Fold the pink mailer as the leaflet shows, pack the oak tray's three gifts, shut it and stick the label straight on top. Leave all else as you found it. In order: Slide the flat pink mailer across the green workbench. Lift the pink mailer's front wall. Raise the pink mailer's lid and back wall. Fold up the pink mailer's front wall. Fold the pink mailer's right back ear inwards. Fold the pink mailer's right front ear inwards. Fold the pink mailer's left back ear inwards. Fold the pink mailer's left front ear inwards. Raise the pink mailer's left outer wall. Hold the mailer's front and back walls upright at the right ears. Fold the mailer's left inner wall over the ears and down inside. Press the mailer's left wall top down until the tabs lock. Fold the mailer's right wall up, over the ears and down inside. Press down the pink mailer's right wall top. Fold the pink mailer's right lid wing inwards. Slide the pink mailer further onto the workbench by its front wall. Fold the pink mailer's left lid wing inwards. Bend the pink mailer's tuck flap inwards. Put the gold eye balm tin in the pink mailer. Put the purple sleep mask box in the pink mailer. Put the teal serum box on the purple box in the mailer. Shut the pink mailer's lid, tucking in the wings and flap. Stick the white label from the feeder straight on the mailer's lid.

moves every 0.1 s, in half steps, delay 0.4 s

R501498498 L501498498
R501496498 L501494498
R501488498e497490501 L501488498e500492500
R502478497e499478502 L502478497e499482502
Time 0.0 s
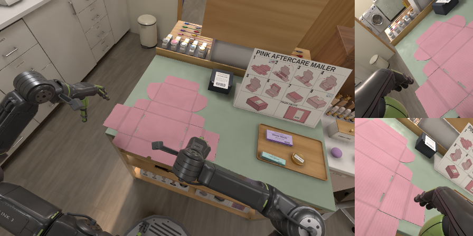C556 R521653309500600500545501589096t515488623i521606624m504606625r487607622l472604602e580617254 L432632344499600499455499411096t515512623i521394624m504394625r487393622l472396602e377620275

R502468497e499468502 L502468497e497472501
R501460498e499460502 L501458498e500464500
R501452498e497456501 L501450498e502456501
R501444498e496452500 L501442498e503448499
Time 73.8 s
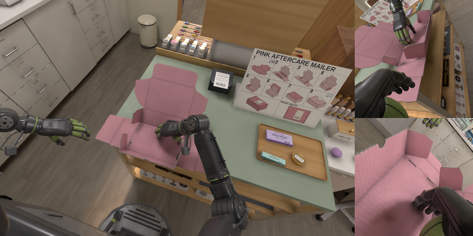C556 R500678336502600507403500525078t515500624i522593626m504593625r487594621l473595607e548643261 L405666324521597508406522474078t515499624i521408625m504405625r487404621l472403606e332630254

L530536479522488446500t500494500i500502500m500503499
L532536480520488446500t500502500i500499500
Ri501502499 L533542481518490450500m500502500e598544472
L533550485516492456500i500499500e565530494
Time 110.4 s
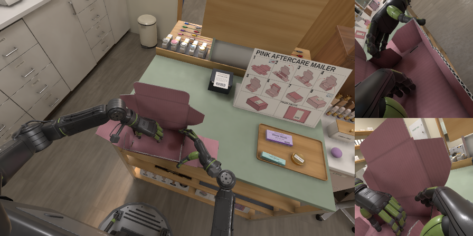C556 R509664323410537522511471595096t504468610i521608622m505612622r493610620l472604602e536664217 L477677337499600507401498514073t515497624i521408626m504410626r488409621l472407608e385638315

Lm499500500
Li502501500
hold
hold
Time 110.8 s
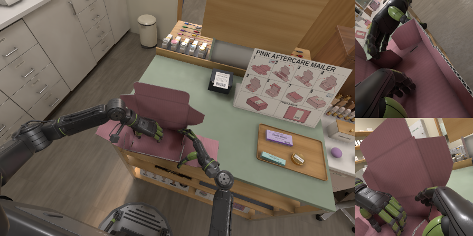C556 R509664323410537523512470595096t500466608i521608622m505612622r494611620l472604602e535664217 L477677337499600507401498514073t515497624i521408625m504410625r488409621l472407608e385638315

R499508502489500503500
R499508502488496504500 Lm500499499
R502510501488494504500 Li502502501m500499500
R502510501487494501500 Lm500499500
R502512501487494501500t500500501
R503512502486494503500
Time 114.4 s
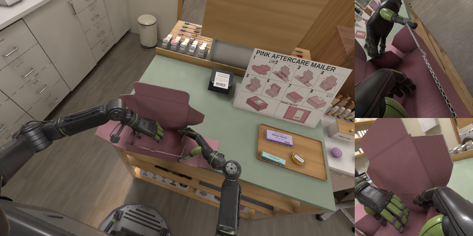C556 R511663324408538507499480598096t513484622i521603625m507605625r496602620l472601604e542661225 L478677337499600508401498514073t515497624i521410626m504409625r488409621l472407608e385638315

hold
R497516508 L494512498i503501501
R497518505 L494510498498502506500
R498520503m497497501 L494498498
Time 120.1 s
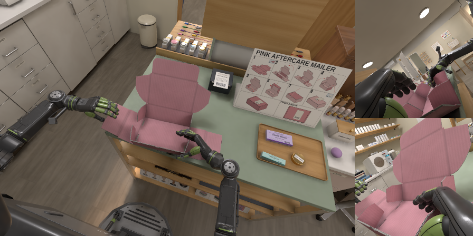C556 R511666325407538506499484599089t515495625i521599626m504599626r488598621l473596607e542661225 L436659350574565486436576511073t515497624i521409625m504409625r488409621l472407608e357642295

R502498494t499480485i500519486r500516489l498515485 L444516510499496487500t500490500i500512500m500512500r500512500
Rt499491491i500510491m500510492r500508493 L446530511497496482500t500490500i500505500m500505500r500505500l500504500
R502498494t500496496r500505496 L451538510497496479500t500498500i500506500m500505500r500505500
R504494493t500499498 L472526503t500497500
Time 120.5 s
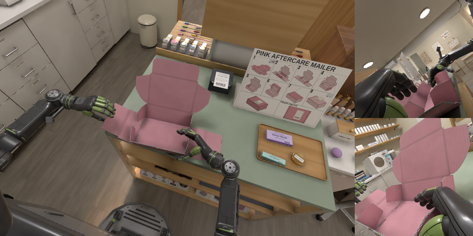C556 R511666324407537505499484599096t515478619i521615619m504616619r488617615l471616594e542661225 L430658352576564486437577511053t515487624i521420625m504420625r488419622l473422609e356641295

R505488492
R505478489 L501496498500500500500t501489498i500506499m500503499r500501500
R506470487 Lt500498500i500500499m500501500
R508464491 Li500499500
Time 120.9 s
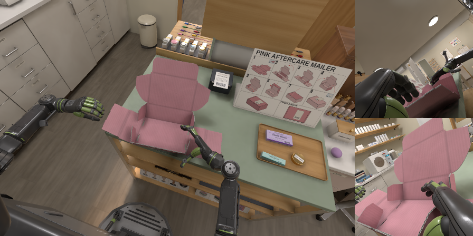C556 R511666324407538506499484599096t515464607i521629607m504630608r488630605l469625584e542661224 L419664355584553488447585507036t515479624i521429626m504428625r488428622l473427609e359644295

R508460495499502502500
R507456516494508501500 Lm500499500
R505454541489514503500
R500452571483520504500
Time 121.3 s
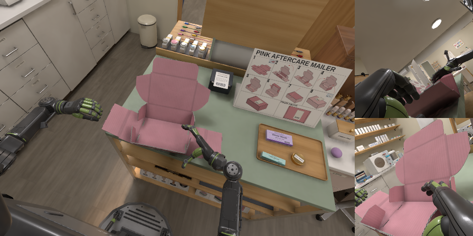C556 R512661322408538506500484599096t515464606i521630607m504630608r488631605l469625583e545659222 L419664355584553488448585507027t515474624i521432625m504431625r488429622l473427609e359644295

R499456587482524503500
R499470561489518503500
hold
R499498497
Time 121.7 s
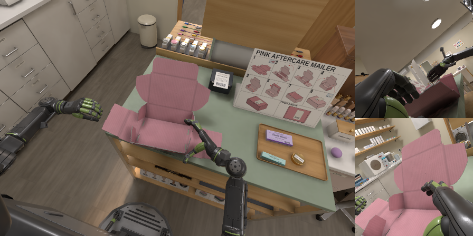C556 R514652328408537510507490599096t515464606i521630607m504630608r488631605l469625583e548657229 L419664355584553488448585507031t515476624i521430625m504430625r488429622l473427609e359644295

hold
L502498497
hold
R503500499
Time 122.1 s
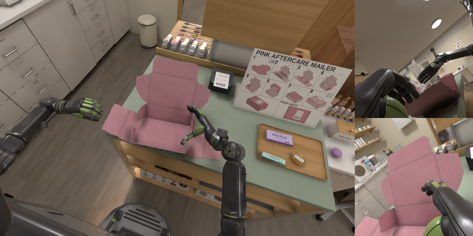C556 R513648339408537516517498599096t515464606i521630607m504630608r488631605l469625583e549655235 L419665355584553487448585507031t515476624i521430625m504430625r488429622l473427609e359644295

hold
R502498497
hold
hold
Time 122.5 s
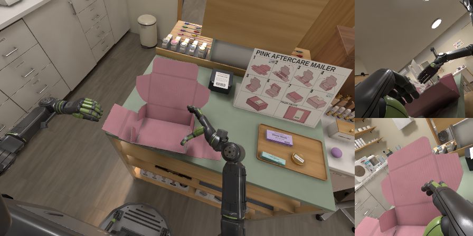C556 R513648339408537517517498599096t515464606i521630607m504630608r488631605l469625583e549655235 L419665355584553488448585507031t515476624i521430625m504430625r488429622l473427609e359644295

hold
L507466497501500506500t500512500i500488500m500489500r500489500l500490500e478482501
L514436497503500514500t500521500i500479500m500479500r500482500l500482500
L524430492505500529500m500482500r500482500
L535442489507500542500
L545448488507502552500l500497499
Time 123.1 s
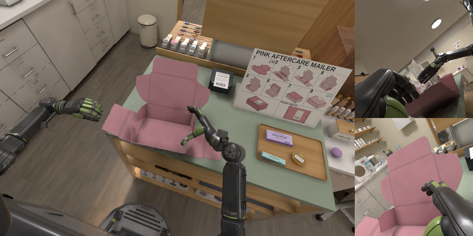C556 R514648339408537517517497599096t515464606i521630607m504630608r488631605l469625583e549655235 L419664355584553487447585507032t515476624i521430625m504429625r488429622l473427609e357642295

L554452489509502557500
L565458487510500556500
L575464486510498551500
L594472486510498544500
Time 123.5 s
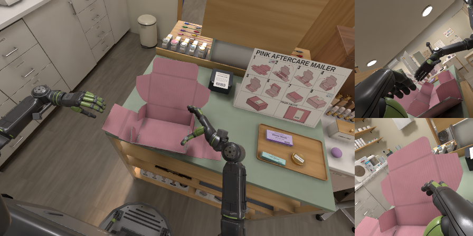C556 R513648339408537517517497599096t515464606i521630607m504630608r488631605l469625583e549655235 L424652353568572489428569511071t515496624i521410625m504409625r487409622l473410609e349632296

L609480488512498538500
L620488486512498534500
L623492485511498531500
L621500484510498530500
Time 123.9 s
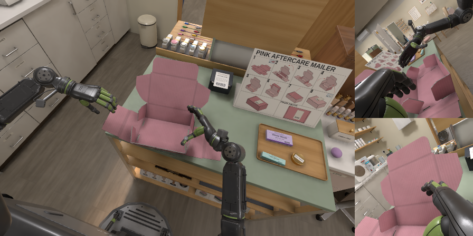C556 R514648339408537517517497599096t515464606i521630607m504630608r488631605l469625583e549655235 L438645351534594495407534514072t515497624i521410625m504409625r487409622l472407608e354624308

L613514486509500527500
L594540486507500519500e592498527
L572566486505500510500
L546590491
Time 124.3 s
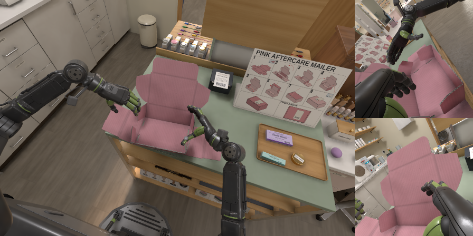C556 R514648339408537517517497599096t515464606i521630607m504630608r488631605l469625583e549655235 L462644349509600502402509515072t515497624i521410625m504409625r487409622l472407608e376621323

L525602494
L508600495501500498500
L499588497
L498566499
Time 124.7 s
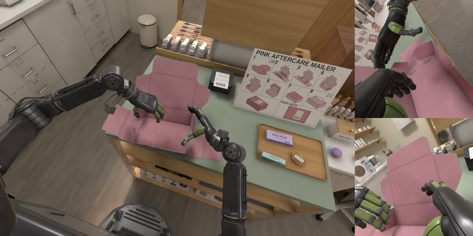C556 R514648339408537517517497599096t515464606i521630607m504630608r488631605l469625583e549655235 L481654347496600507401495515072t515497624i521410625m504409625r487409622l472407608e392624325

L498548499
L498524499
L494518498
Li500498500
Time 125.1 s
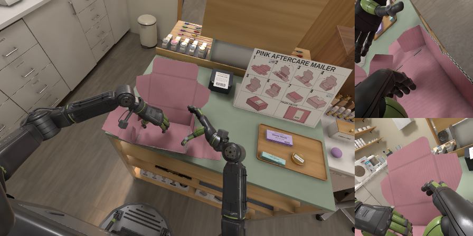C556 R514648339408537517517497599096t515464606i521630607m504630608r488631605l469625583e549655234 L483675346496600507401495515072t515497624i521410625m504409625r487409622l472407608e393632321

Li500497500
R502502501
R503512507498496499500 Li500496501
R507526511497492501500
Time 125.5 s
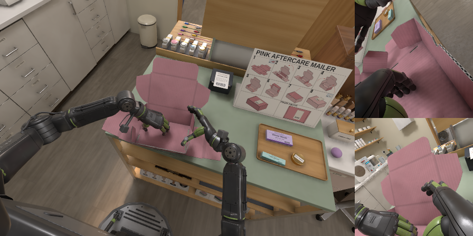C556 R514648338408537517517497599096t515464606i521630607m504630608r488631605l469625583e549655235 L484677346499600507401498515072t515497624i521411625m504409625r487409622l472407608e393633320

R507532511496494502500 L494516498500498507500
R505530508497496501500 Li500495500
R502524501497498501500
R500518496496500500500 Li499495499
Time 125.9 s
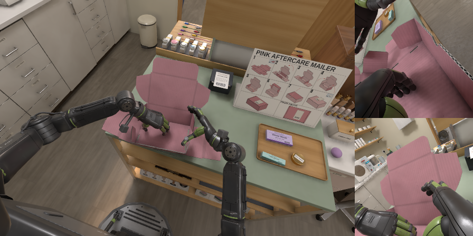C556 R514650340408537515515498599096t515464606i521630607m504630608r488631605l469625583e548655237 L484677346499600507401498516072t515497624i521411626m504409625r487409622l472407608e393633320

R497512489496500500500 Li499494499
R495506485497500501500
R495504482
R496502481497500501500r497499501
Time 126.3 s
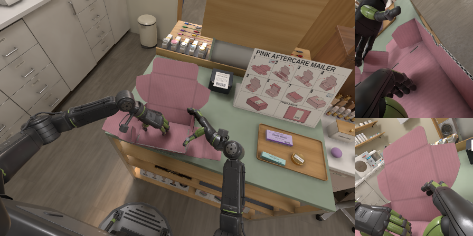C556 R515656341407536511512501599096t515464606i521630607m504630608r488631605l469625583e547655238 L484677347499600507401498515072t515497624i521411626m504409625r487409622l472407608e392633320

R496502481 Li500494500
R496502481496498502500r496499501
R496504481
R496504481496498502500
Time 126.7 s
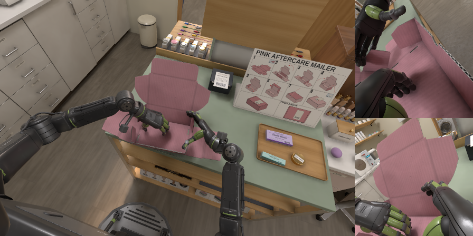C556 R514657338408537511512502599096t515464606i521630607m504630608r490632604l469625583e548656235 L483677346499600507401498515072t515497624i521410625m504409625r487409622l472407608e392633320

R496504481494498501500r496498501 Li500493499
R496506481
R495510482499498502500
R495512485502498501500
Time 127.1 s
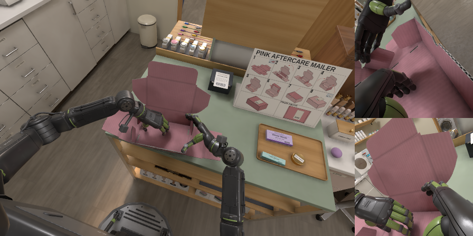C556 R513657334407536510511503599096t515464606i521630607m504630608r489632604l469625583e548657231 L483677346499600507401498515072t515497624i521410626m504409625r487409622l472407608e392633320

R496518488507500500500
R497522489511500497500
R496526491514500497500r496500501
R496530491515498498500
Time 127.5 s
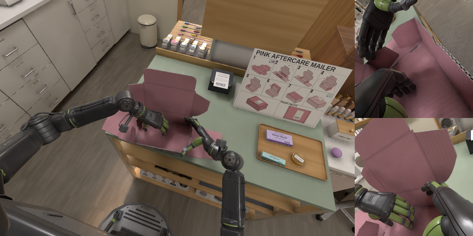C556 R512658330407536509510503599096t515464606i521630607m504630608r488630605l469625583e548657228 L483677346499600507401498515072t515497624i521410625m504409625r487409622l472407608e392633320

R497532493517498499500r494499501
R499532494515500498500
R499526497t500500501r493497502
R500518500498500503500r492496503
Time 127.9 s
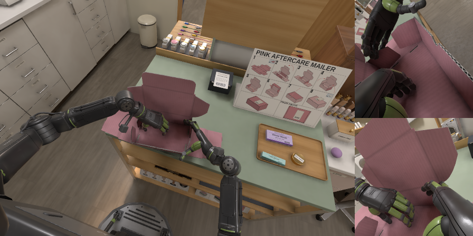C556 R511662328408538513510491599096t515464606i521630607m504630608r490632603l469625583e544660225 L483677346499600507401498515073t515497624i521409625m504409625r487409622l472407608e392633320

hold
Rr491496504
Rt500504504i500494506m500494506r493491508l502495506
R505512503t500512509i500488510m500488510r496486512l503490511
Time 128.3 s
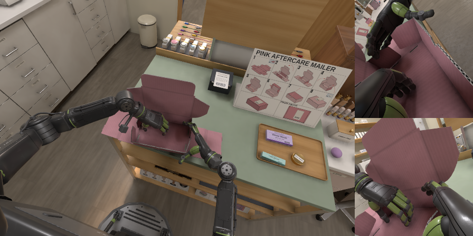C556 R511665328409539517509479597096t515463606i521630607m504630608r491633602l469625583e540662223 L483677346499600507401498515073t515497624i521409625m504409625r487409622l472407608e392633320

R508510505493498503500t500512509m500488510l502490511 Lm501500500
R510510506t500501502i500488509m499487509r495486510l501489510
R507512507t500492494i500489508m499487508r495486509l501488509
R507512507491496504500t500494495m499497502r495489507l501492506
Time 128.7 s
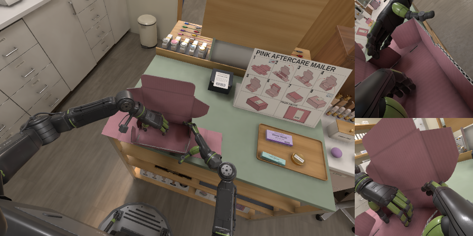C556 R511665328409538518510478597096t515466609i521626610m505627611r491630606l470623586e540662224 L483677346499600507401498515073t515497624i521409625m504409625r487409622l472407608e392633320

R506514506t500505503i500498500m498498500r494490506l500493505
R505514508490496505500t500512507i500498499m498498499r494492505
R505514508t500512507i500498500m498497501l500496503
R505516508t500511505i500495501m498495502r493494503 Lm499501499
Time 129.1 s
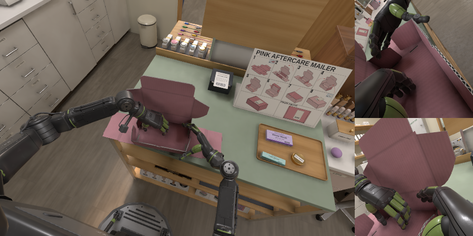C556 R514664330409538518509477597096t515467611i521612622m506612623r494617616l472611598e541661226 L483677346499600507401498515073t515497624i521409625m505409625r487409622l472407608e392633320

R505516510489496503500t500508503r493493502l500497502
Rt500507502i500496501m498496501r493493502l500496502 Li501494500
R503518507t500506502i500496502m498496502r493493501l500496502 Lm500499501
Rt500508503i500493503m498493501r493491501l500494503
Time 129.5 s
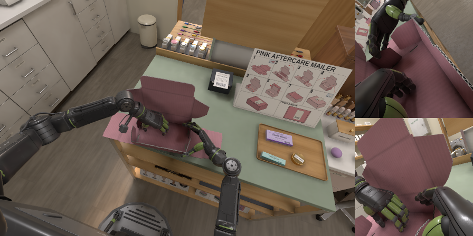C556 R515664331409538516508477597096t515479618i521608623m506609623r495611620l472606601e542661228 L483677346499600507401498515073t515497624i521409625m505409625r487409622l472407608e392633320

hold
Rt500504501i500497501r493494501l500494503
Rt500501501r493495501
Rt500499500
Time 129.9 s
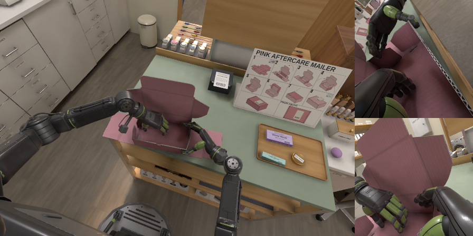C556 R516664332409539515506477597096t515487621i521603625m506604625r495604621l473603603e543660230 L483677346499600507401498515073t515497624i520409626m504409625r487409622l472407608e392633320

Rt500498500i500502499 L500514500
R500522500t500498500r493496501l500494503 L500508500i502494500
R500524500 L498494499
R501526498r493495501 L499470497i501495499
R501528498 L497438501i500502500
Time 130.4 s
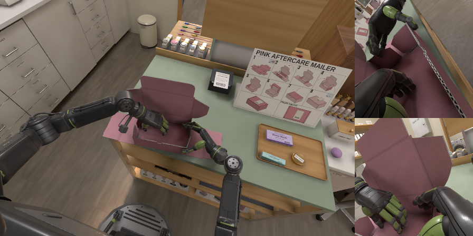C556 R516663332409539515506477597095t515489622i521598626m506600625r494599620l472602604e543660230 L483677346499600507401498515073t515497624i521409626m504409626r487409622l472407608e392633320

Rt499500500 L490414501i499505500
R499526497 L476410501498500499500i499505500
L458414502498502496500e459462512
Rt499500500 L433438505494502491500
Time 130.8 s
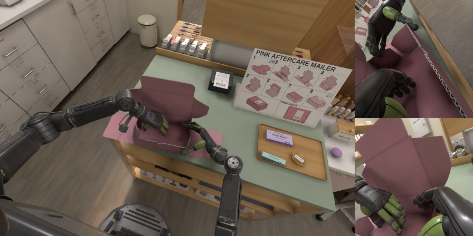C556 R517664333409539515506476597096t516486622i521600626m506599625r495599620l473601604e543660230 L483673346497600507401496515075t515497624i522404625m504409626r487409622l472407608e392631322

L406466507491504485500
L388496510488504481500
L384514512489504479500
L401532511490504482500
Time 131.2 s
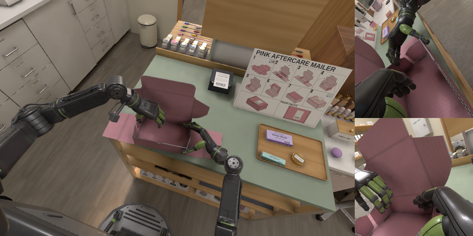C556 R517664333409539515506476597096t516486622i521600626m506599625r495598620l473601604e542660230 L476655346499600507401498516073t515497624i521409625m504409626r487409622l472407608e384624324

L428550509493502489500
L458560507496502495500
L486562503
L506554502
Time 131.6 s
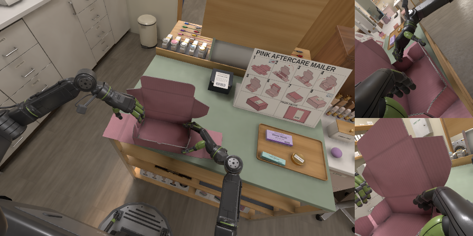C556 R516664333409539515506476597096t516486622i521600626m506599625r495598620l473601604e542660230 L453654348513599500402513518073t515497624i521409625m504409626r487409622l472407608e362626314

L520538498499500502500
L525522497
L531508496
L534500495
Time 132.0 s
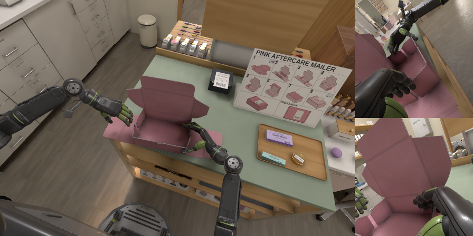C556 R516664333409539515506476597096t515486622i521600625m506599625r495599620l473601604e542660230 L445666348518598497403518519073t515497624i521409625m504409626r487409622l472407608e360630309

L535500494
L521496497498500499500
L493488503499500497500r499494500
L470472510499500494500
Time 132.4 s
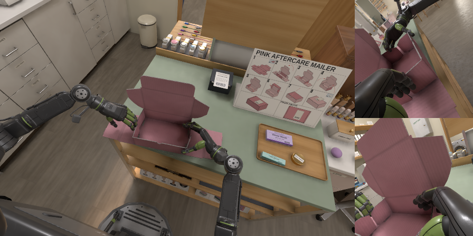C556 R516664333409539515506476597096t515486622i521600626m506599625r495599620l473601604e542660230 L450670347517598496403518518073t515497624i521409625m504409626r488411622l472407608e363632310

L458460514497500489500
L456448517496500483500r500501500e464478489
L456440517495500478500
L467448515497500482500
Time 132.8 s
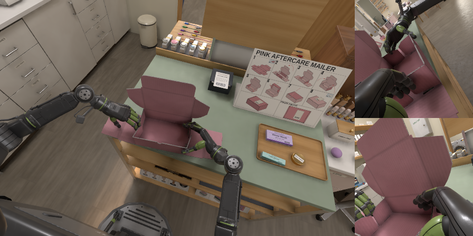C556 R517664333409539515506476597096t515486622i521600625m506599625r495599620l473601604e542660230 L451668347519598496404519518073t515497624i521409625m504409626r487408622l472407608e362631310

L486474508498502492500
hold
hold
hold
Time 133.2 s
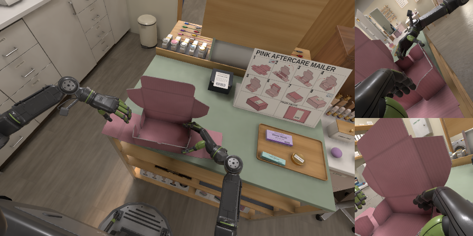C556 R516664333409539515506476597096t515486622i521600626m506599625r495599620l473601604e542660230 L442657350532594494407533517073t515497624i521409625m504409626r487408622l472407608e355628307

hold
hold
L503502502
hold
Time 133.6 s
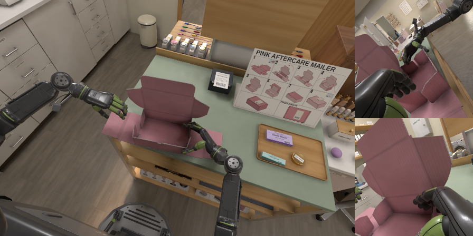C556 R516664333409539515506476597096t515486622i521600626m506599625r495599620l473601604e542660230 L442655351534594493408534518073t515497624i521409625m504409626r487409622l472407608e355627307

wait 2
L450512501497490482500t500512500i500489500m500488500r500489500l500492496
L401528499495484464500t500515499i500485499m500485500r500485500l500489495
L383544497494480454500l500490495
L397558499496480450500
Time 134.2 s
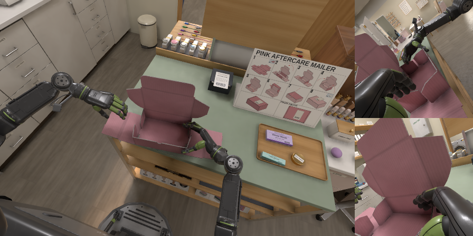C556 R516664333409539515506476597096t515486622i521600625m506599625r495599620l473601604e542660230 L442655351534594493408534518073t515497624i521409625m504409626r487409622l472407608e355628307

L419578501496482450500
L442594501499482450500
L467602500500484455500
L485598498501488465500e581574495
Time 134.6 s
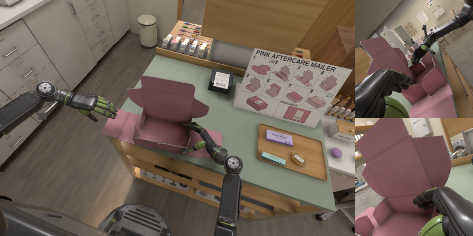C556 R516664333409539515506476597096t515486622i521600625m506599625r495599620l472601604e543660230 L423661351558581496419558506096t515511623i521394624m504395626r487394622l472397603e344632290

L508578498501492477500e581558506
L527558498500496486500
L539532501
L543512503
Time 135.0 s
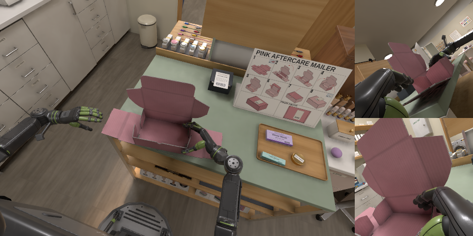C556 R516664333409539515506476597096t515486622i521600625m506599625r495599620l473601604e543660230 L413680351582556504444583497096t515512623i521394624m504394626r487394622l472396602e356648285

L537492502
L529478502500502500500
L519466503500506500500
L514456504501510503500
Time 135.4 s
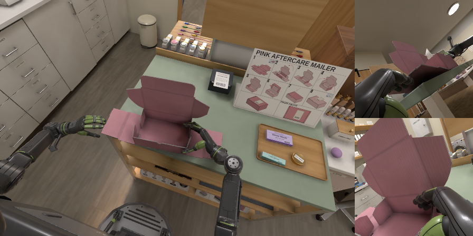C556 R516664333409539515506476597096t515486622i521600625m507599625r495599620l473601604e542660230 L418690351587548507452588496096t515512623i521394624m504394626r487394622l472396602e366654286

L514452504500510504500
L517450503500512507500
L519448503501512510500m500499500e476478511
L524446503500512512500m500499499
